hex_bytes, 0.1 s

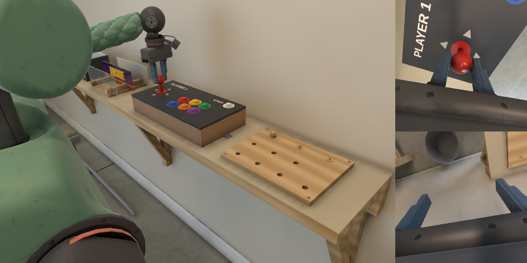R 425 171 428, 0 100 0, -60 0 80, 110. L -165 368 1080, 0 100 0, -65 0 -76, 34. Camera 491, -3 49 87, 100 7 0

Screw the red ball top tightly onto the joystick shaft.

8008008008008008000008008008008017FEAA6B72
